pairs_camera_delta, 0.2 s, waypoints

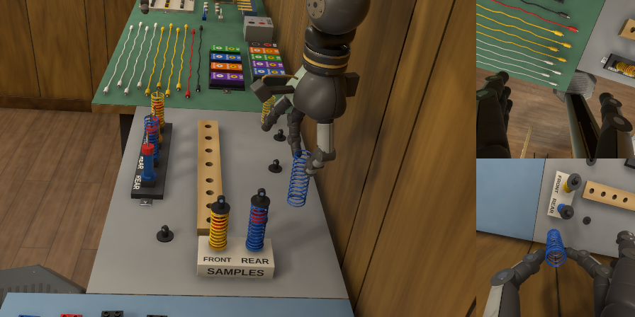R 98 -3 731, -10 80 59, -35 -58 74, 26, tips 0 -23 145, 23 90 139, 0 21 147, -23 88 140. L -246 -408 1247, -9 83 55, 27 55 -79, 126, tips 0 76 145, 23 -74 147, 0 -74 147, -23 -74 147. Base. Camera 1451, 8 -83 -55

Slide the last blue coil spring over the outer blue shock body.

R: position x=-26 y=-53 z=-6 rotation rx=+0.1 ry=-4.7 rz=-3.1 grip=-15 thumb thumb_x=+0 thumb_y=+4 thumb_z=-1 index index_x=+0 index_y=-2 index_z=+1 middle middle_x=+0 middle_y=-7 middle_z=-2 ring ring_x=+0 ring_y=-1 ring_z=+1 | L: position x=+0 y=+0 z=+0 rotation rx=+0.0 ry=+0.0 rz=-0.1 | base forward=+0 left=+0 turn_left=+0.0
